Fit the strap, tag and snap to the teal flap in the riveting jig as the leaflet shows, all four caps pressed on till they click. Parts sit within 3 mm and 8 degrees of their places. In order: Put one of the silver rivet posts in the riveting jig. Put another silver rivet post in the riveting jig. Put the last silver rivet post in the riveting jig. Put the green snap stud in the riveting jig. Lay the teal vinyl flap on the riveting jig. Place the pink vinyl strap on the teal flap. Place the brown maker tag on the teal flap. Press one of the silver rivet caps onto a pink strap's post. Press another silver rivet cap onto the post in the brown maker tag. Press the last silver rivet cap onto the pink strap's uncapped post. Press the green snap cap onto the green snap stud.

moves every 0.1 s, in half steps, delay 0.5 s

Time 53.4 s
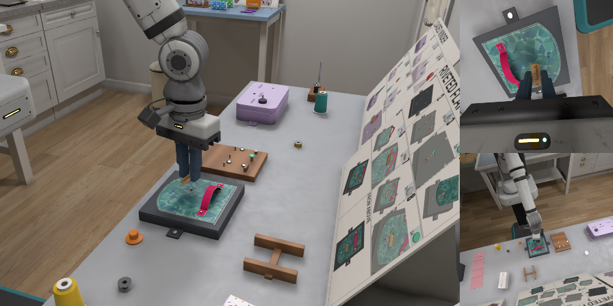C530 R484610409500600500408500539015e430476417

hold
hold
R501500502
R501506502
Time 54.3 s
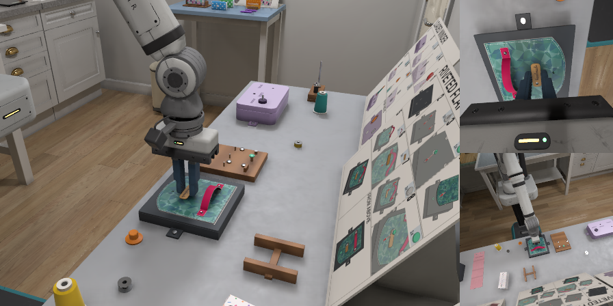C530 R484615408500600500405500530015e432479416

R498486501
R500488500
R500494500
hold
hold
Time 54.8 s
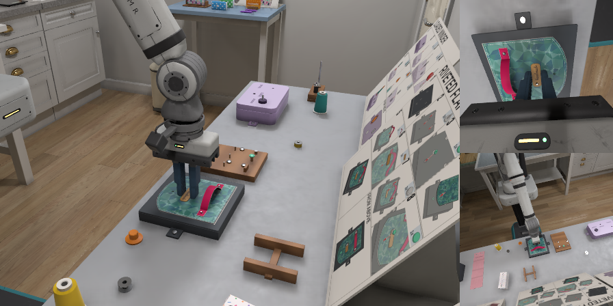C530 R484616408500600500405500530015e432480416

hold
R500500500
R502502499
R502508499
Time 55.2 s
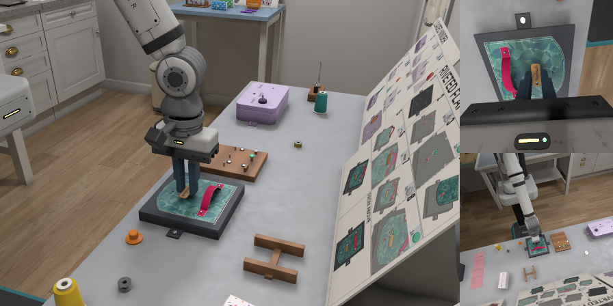C530 R484614408499600500405500530015e431478416

R500512500
R500510500
hold
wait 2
R500500500500500500514
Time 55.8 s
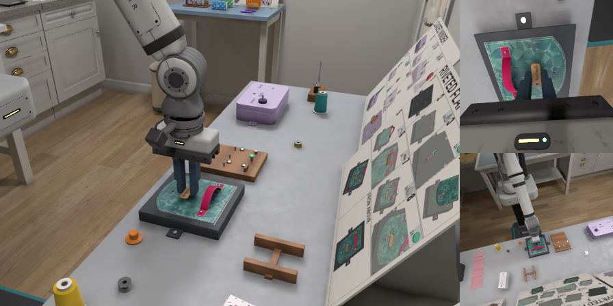C530 R484615408499600500405500530015e432480416

R500500500500500500507
hold
hold
hold
hold
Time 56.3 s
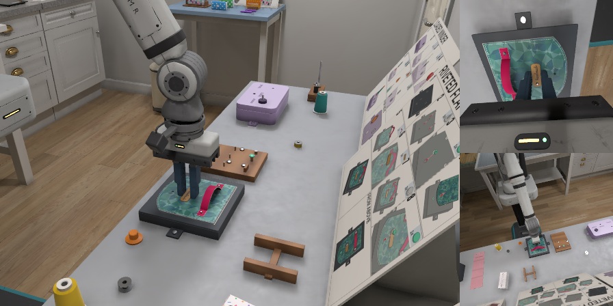C530 R484616408500600500405500530015e432480416

R498484501
R500468504
R511456524500500500497
R525458548500502500500
R540474574
R548490590500502500500
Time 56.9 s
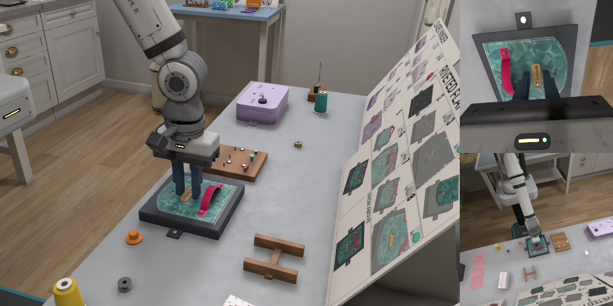C530 R484616408499600500405500530022e432479416

R551500600
R553500599502502499500
R547504593
R543510582502502499500
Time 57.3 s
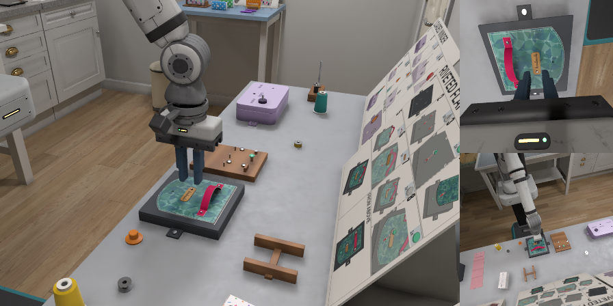C530 R488608414500600500405500531019e430476422

R530526556
R516536528
R504528507
hold
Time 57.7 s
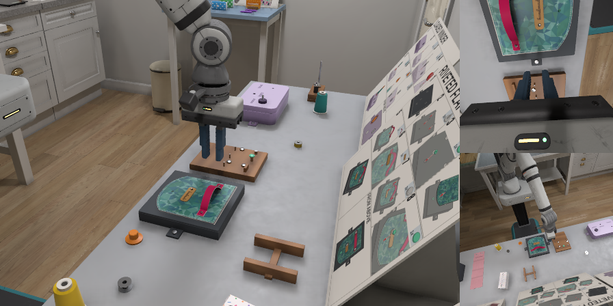C530 R498607434500600500405500532019e434481433

hold
hold
hold
R503506498
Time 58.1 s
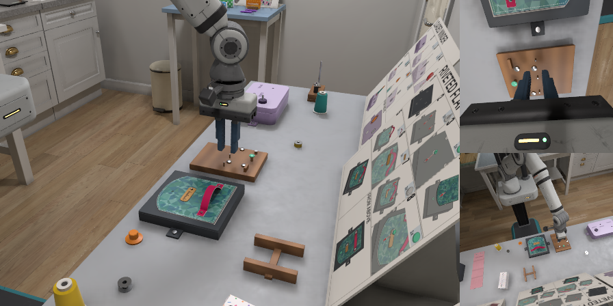C530 R503613443500600500406500533019e438488437

R505512497
R505518497
R502516499
R500514500
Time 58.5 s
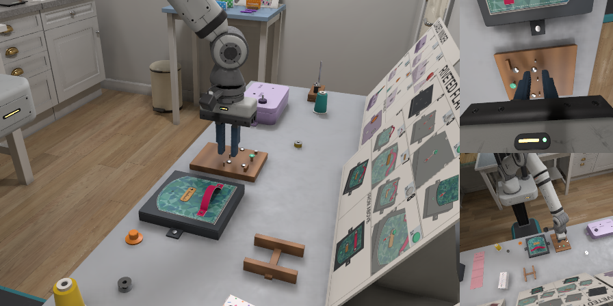C530 R503613443500600500406500533019e438488437

R500510500
R500508500
hold
hold
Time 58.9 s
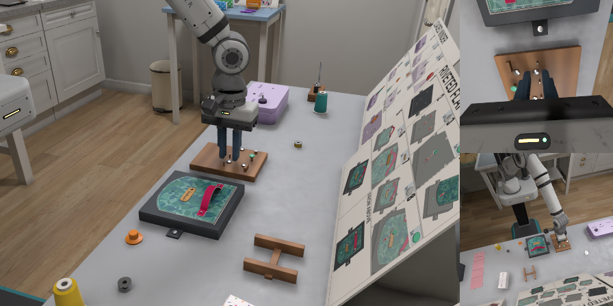C530 R504616443500600500406500533019e440490437

R498498501500500500490
hold
hold
R500500500
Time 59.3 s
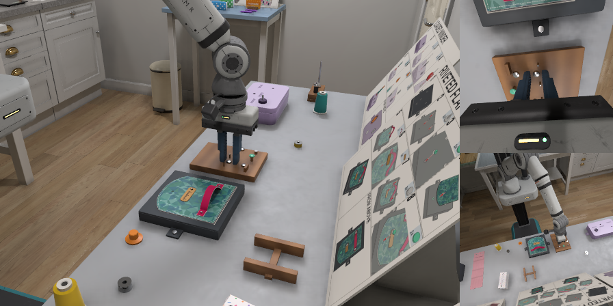C530 R504618443500600500406500533019e440491437

hold
R500500500500500500497
hold
hold
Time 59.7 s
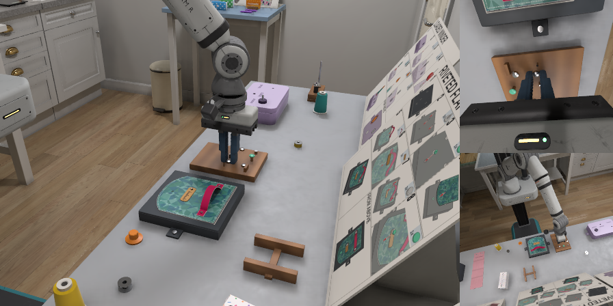C530 R504618443500600500406500533011e440491437

R500484500500500500495
R500466496
R496448481
R492444458500498500500
R488462426
R482486402498496501500
R481504395
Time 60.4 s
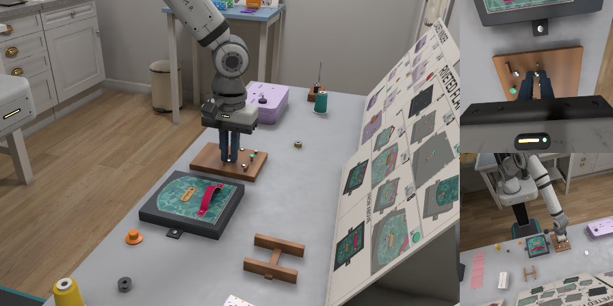C530 R504615443500600500406500533011e439489437

R483512406
R489524437
R493536467500498500500
R497528490
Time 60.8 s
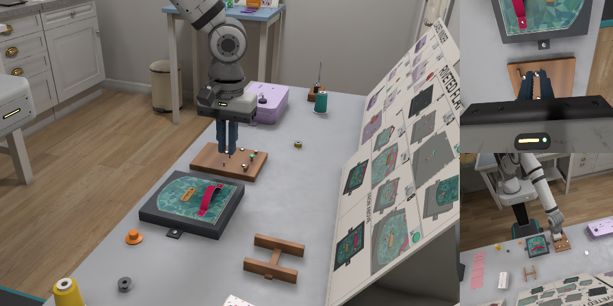C530 R502607430500600500405500531011e435483429

hold
hold
hold
hold
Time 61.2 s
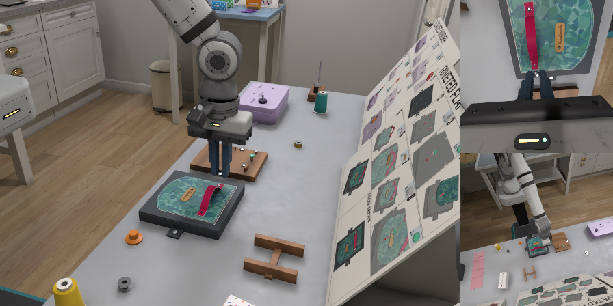C530 R499612416500600500405500530011e436484422

R499502498
R499504494
R500506496
R499508498
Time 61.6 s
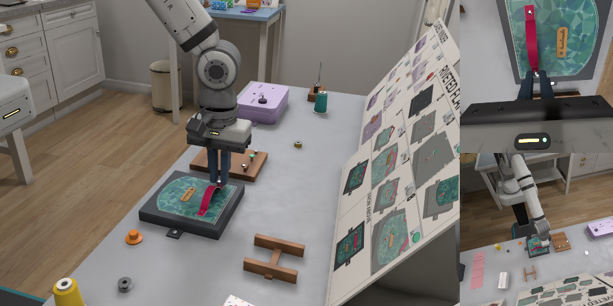C530 R499613416500600500405500530011e437485421

R498510501
R500512500
R500510500
hold
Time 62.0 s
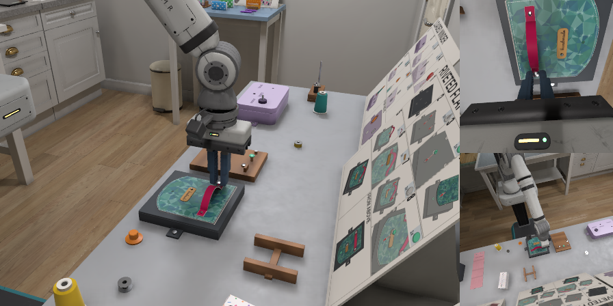C530 R499614415500600500405500530011e437486421

hold
R500502500
R500496500
R500494500
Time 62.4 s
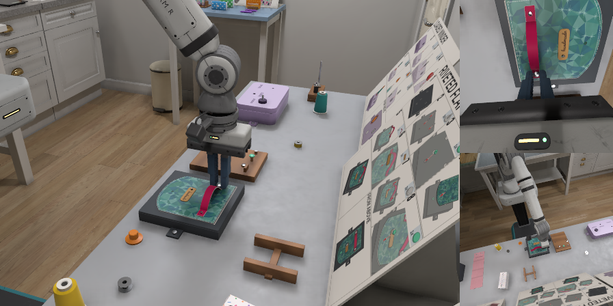C530 R499615415500600500405500530011e438486421

hold
hold
hold
R498502501
R498504501500500500514
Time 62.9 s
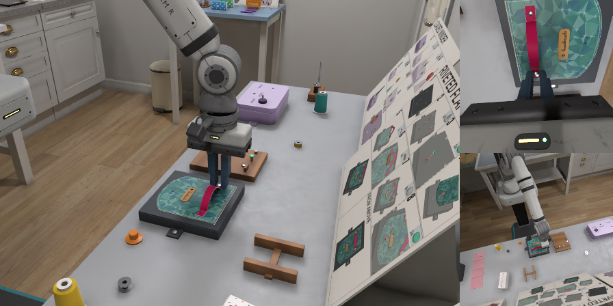C530 R499615415500600500405500530011e437486421

R498504501500500500507
R500500500
hold
hold
hold
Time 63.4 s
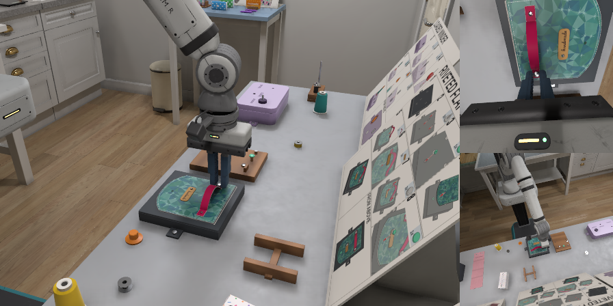C530 R499615415500600500405500530013e437486421

R500484500500498500500
R499468503500490500500
R509458520500462500500
R521464544499432498500
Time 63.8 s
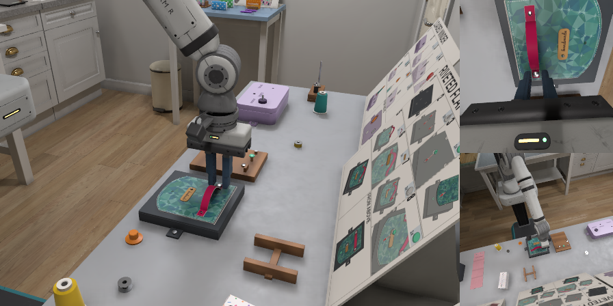C530 R499615415500600500405500530018e437486421

R533478569499414498500
R539492584500410500500
R539504588500412500500
R538512582500420500500
R526526557499444498500
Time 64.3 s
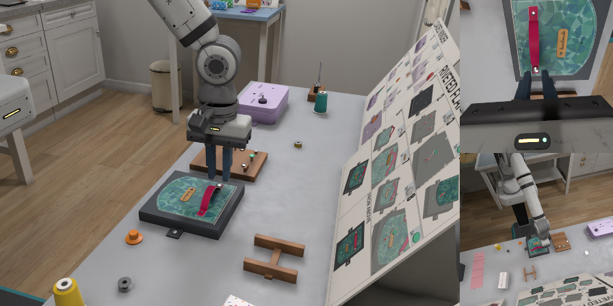C530 R500609418500600500401500513018e435483424

R513534530500470500500
R504528507
hold
R500500500
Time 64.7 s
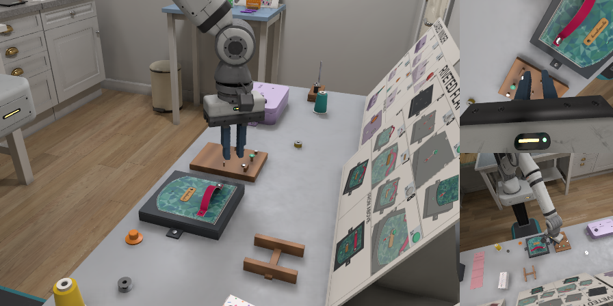C530 R508608434500600500411500454018e439488433

hold
hold
R502506499
R503512498
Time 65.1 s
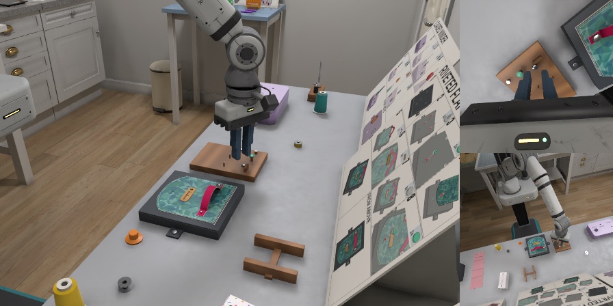C530 R510613440499600500422499437018e441492435

R503516498
R502514499
R500514500
R500512500
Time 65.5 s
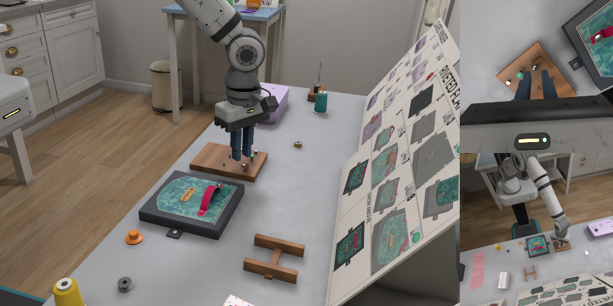C530 R510613440500600500422500437018e441492435

hold
hold
R500498500499500498491
hold
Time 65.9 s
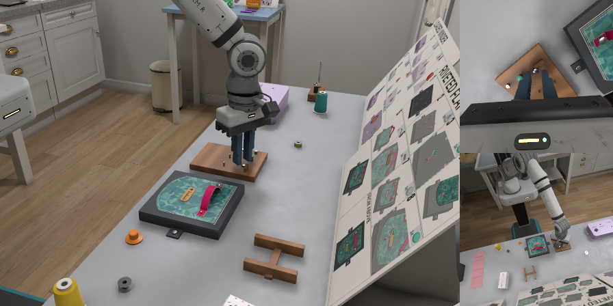C530 R511616439499600500422499437018e442495435

hold
hold
hold
hold
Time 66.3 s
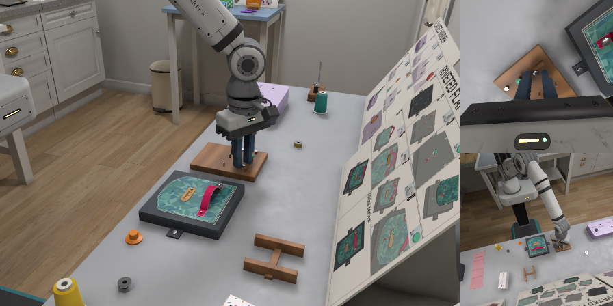C530 R511618439500600500422500437018e443495435

R498484501500500500495
R497468499
R486448487500498500500
R471446470501496502497
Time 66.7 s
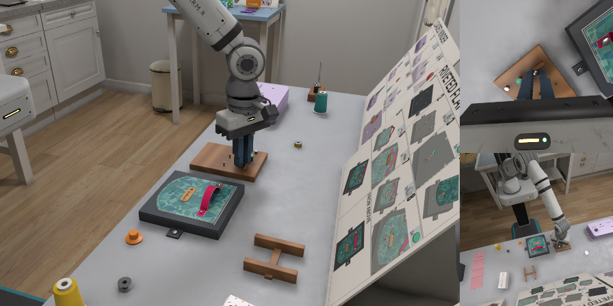C530 R511618439500600499422500437011e443495435

R452460449500494500500
R436486433
R452498449500498500500
R480500477
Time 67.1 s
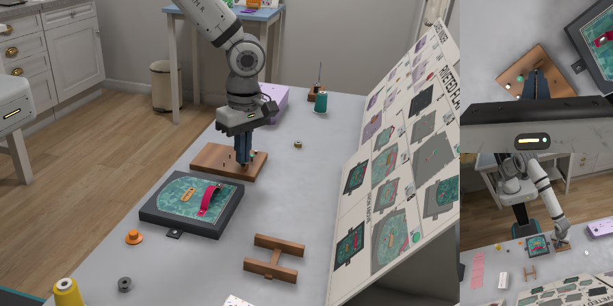C530 R511614439500600499422500437002e440491435

hold
hold
hold
R517498518500498500520
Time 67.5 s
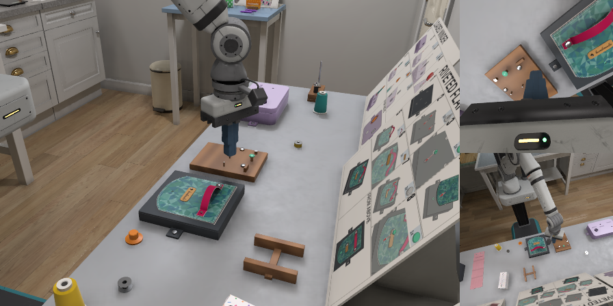C530 R500607429500600500424500435000e434481428

R535500537500494500500
R549506553500492500500
R549514553500494500500
R536524539500496500500
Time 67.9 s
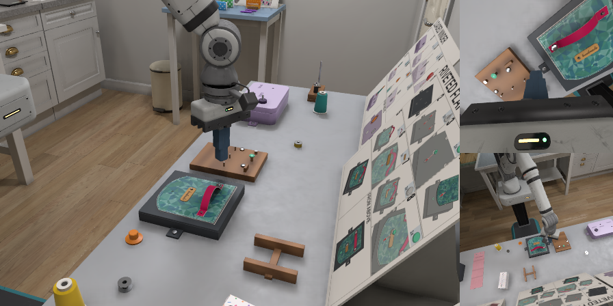C530 R500607428500600500424500435000e434481428

R519532521
R506524506
R501510502502500499500
R500500500
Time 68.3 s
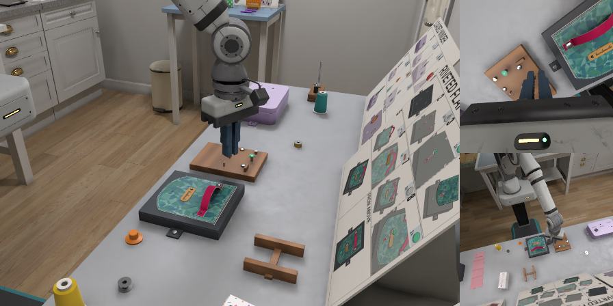C530 R507608435500600500427500432015e438487433

hold
hold
hold
R501506497
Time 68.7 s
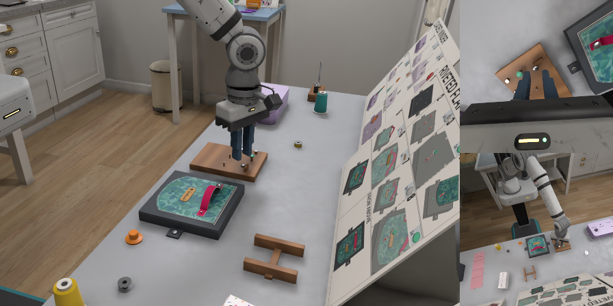C530 R511613439500600500428500431020e441492435

R502514496
R503520498
R502518499
R500516500
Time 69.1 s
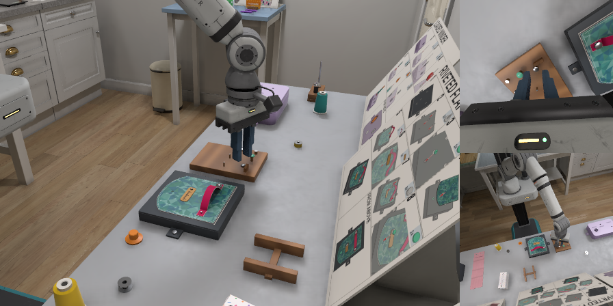C530 R511613439500600500428500431020e441492434

R500512500
R500508500
hold
hold
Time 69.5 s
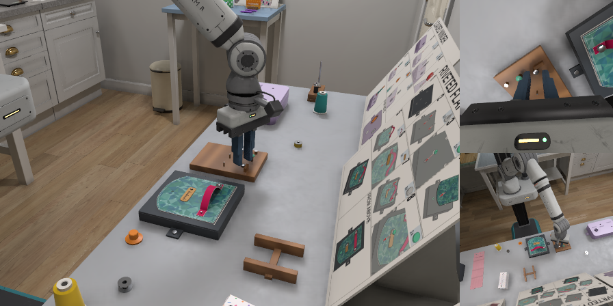C530 R511616439500600500428500431020e442494434

R498498501500500500489
hold
hold
hold
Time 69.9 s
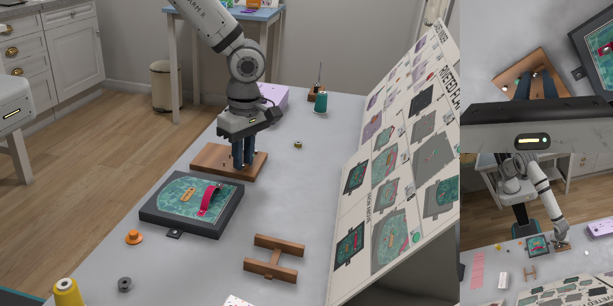C530 R511618439500600500428500431020e443496434

hold
hold
hold
hold
R500484500500500500495
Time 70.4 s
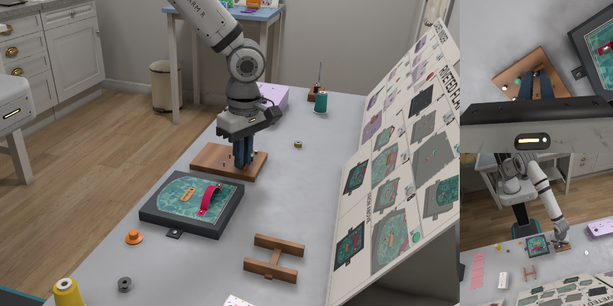C530 R511618439500600500428500431011e443495434

R498466497
R488448486
R472444472
R453460451
R433484432500502500500
R423500422
R423500419498502501500
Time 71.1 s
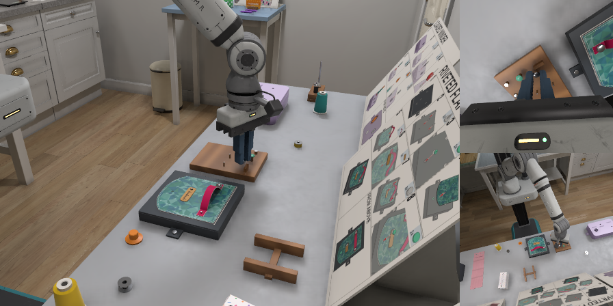C530 R510612438500600500428500431011e441491434

R429504425
R437512435
R456526456
R477534476
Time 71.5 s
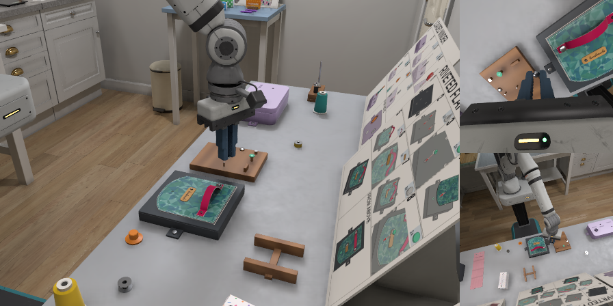C530 R498607426501600501427501431011e434481427

R493526492
R499512498
R500500500500502500500
hold
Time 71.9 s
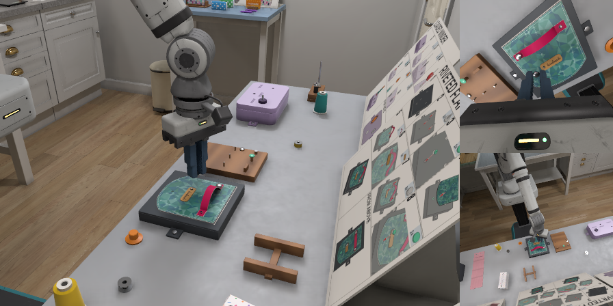C530 R486610413500600500427500432011e430476419

hold
R499504503
R498506504
R498508504
